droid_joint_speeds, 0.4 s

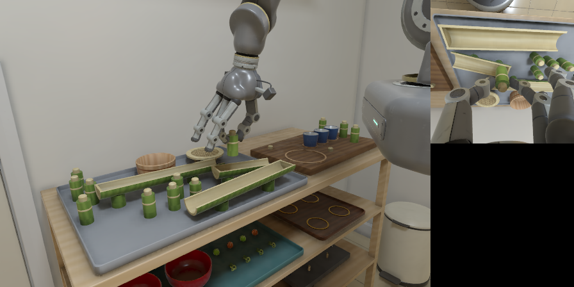R joints 46 20 20 135 -23 17 -70, 447 -190 158, 21 -7 -98, 56 83 6, 24, tips 0 -25 175, 30 94 176, 0 23 177, -30 95 176. Torso joints 844. Base. Camera 240 514 355, 33 -90 -29, -94 -33 -4

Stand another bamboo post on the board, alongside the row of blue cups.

[0.81, 0.15, 0.24, -0.19, 0.07, 0.14, -0.76, 0.94, 0.000, 0.000, 0.000, 0.000, 0.000, 0.000, 0.000, 0.000, 0.000, 0.000, 0.000, 0.000, 0.000, 0.000, 0.000, 0.000]
